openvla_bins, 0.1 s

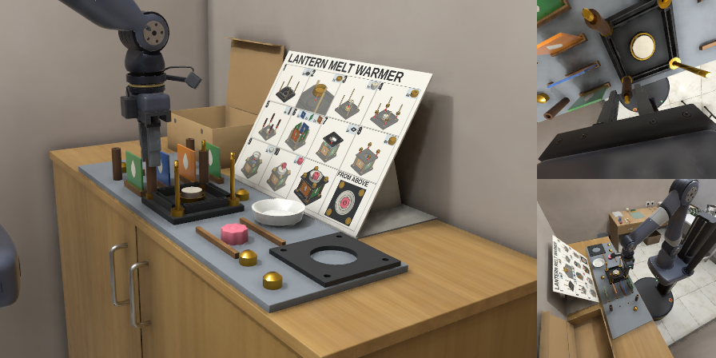R -214 -40 1217, 0 96 29, 47 25 -84, 31. Base. Camera 414, 1 -96 -29

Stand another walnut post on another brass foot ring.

125 115 129 128 128 128 71 128 128 128
